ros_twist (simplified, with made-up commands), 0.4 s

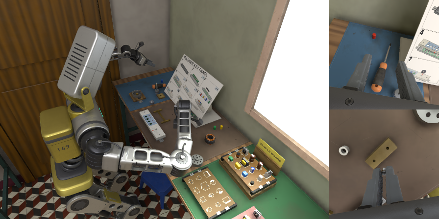R 467 -115 69, 0 -1 -100, -51 -86 1, 7. L 559 458 200, 81 1 -59, 1 -100 -1, 40. Base. Camera 27 -795 932, 34 69 -64, 90 -45 0

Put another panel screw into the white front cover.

right_twist: {linear: {x: -0.032, y: 0.042, z: 0.015}, angular: {x: 0.01, y: 0.01, z: 1.96}}
right_gripper: {position: 0.000}
left_twist: {linear: {x: 0.000, y: 0.000, z: 0.000}, angular: {x: 0.00, y: 0.00, z: 0.00}}
left_gripper: {position: 0.040}
cmd_vel: {linear: {x: 0.000, y: 0.000}, angular: {z: 0.000}}
